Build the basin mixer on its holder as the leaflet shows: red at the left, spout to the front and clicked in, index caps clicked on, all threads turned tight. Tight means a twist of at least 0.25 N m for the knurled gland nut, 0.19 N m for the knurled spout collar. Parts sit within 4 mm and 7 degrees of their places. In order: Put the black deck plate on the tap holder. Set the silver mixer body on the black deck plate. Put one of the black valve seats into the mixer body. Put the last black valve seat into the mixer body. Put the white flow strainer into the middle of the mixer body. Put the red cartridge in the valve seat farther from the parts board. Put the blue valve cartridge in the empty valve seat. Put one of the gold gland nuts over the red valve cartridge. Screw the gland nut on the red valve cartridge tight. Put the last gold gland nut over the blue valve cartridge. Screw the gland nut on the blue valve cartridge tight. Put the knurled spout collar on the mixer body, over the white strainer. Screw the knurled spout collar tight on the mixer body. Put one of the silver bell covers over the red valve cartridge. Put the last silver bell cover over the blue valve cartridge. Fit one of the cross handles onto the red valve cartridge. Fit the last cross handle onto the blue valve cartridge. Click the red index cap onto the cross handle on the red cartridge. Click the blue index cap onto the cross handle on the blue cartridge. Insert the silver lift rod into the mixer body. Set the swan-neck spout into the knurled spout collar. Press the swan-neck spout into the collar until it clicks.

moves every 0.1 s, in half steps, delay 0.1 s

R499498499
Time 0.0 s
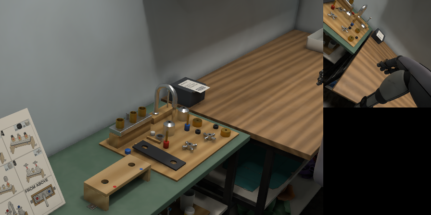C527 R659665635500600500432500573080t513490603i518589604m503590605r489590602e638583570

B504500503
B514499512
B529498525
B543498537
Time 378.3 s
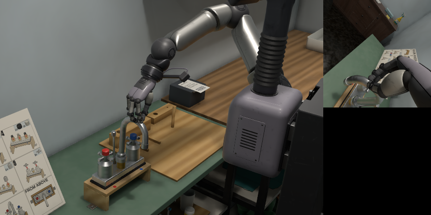C527 R500665557501600499436500423002t513532603i519543604m505550605r492534552e566605625

R491524505t500504499i500499500
hold
R491522508
hold
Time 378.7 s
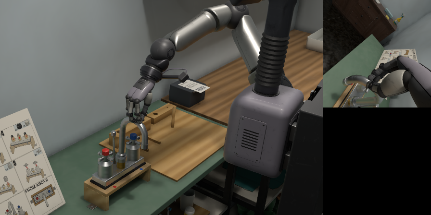C527 R499666556500600499436499423003t514532604i520544605m506550605r492534552e565606625

hold
Rt499503499i499498499m499497499
Rt500501500i500499500m500499500
Rt500499500i500501500m500501500
Rt500497500i500502500m500502500
Rt499496500i500503500m500503500
Rt499494501i500504500m500504500
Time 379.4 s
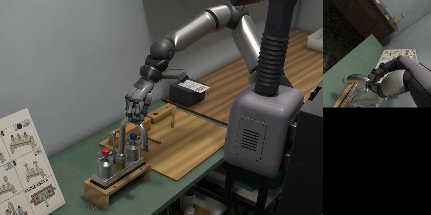C527 R499666557500600499436499423005t516532603i521546605m506552605r492534552e565606625

Rt497485502i501514500m500510500r500500502
Rt497484501i500516500m500511500r500500503
Rt497489501i500515499m500505500
Rt499498500i498506500r500500502
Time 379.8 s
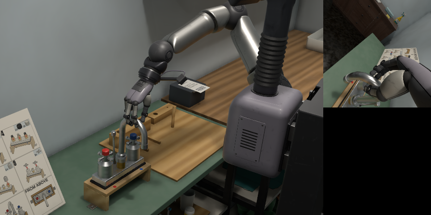C527 R498668558501600499436500423027t514520604i521558605m506561605r492534553e565607625

R501496496t499498500i499503500m499501500
R501482496t500491500i499508501m499511500
R500464497t500487500i500511500m500513500
R502442504502498501500i500509500
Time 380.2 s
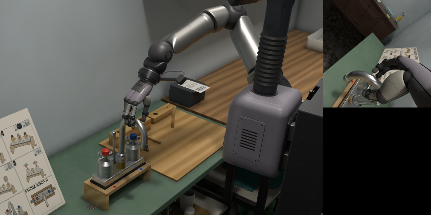C527 R498668558501600499436500423039t513514605i520566605m505565605r492534555e565606625

R504426511502494501500
R511424532500482500500m500502500e523520526
R514432553500470500500e523538539
R519442572498462499500
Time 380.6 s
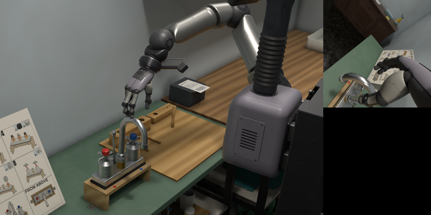C527 R499658559500600500438500421059t513503605i520575605m506575605r492534555e568606626

R522448582500456500500
R523450583500456500500
R523452580501456498500
R520460568501462498500
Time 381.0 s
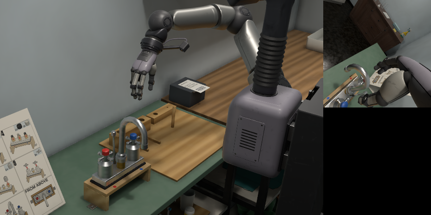C527 R502649571500600500456500410060t513503605i520575605m505576605r492534555e572613633

R514468553501470498500
R508480532
R503488515
R502494504500496500500
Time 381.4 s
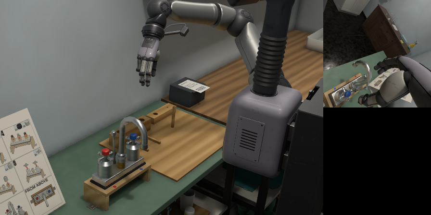C527 R505644581501600500473500404060t513503605i520575605m505576605r492534555e573615635

hold
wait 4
R499500494
hold
hold
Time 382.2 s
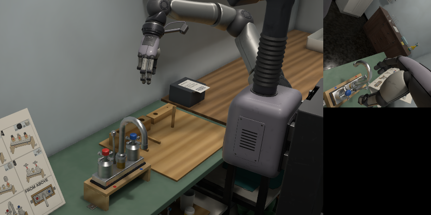C527 R505643582501600500475500403060t513503605i520575605m505576605r492534555e573616635

hold
R500500497
hold
hold
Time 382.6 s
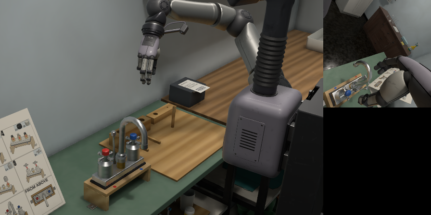C527 R505643582501600500475500403060t513503605i520575605m505576605r492534555e573615635

hold
hold
hold
hold
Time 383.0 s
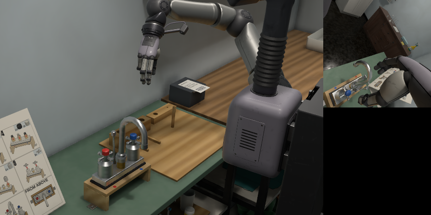C527 R505643582501600500475500403060t513503605i520575605m505576605r492534555e573616635

done
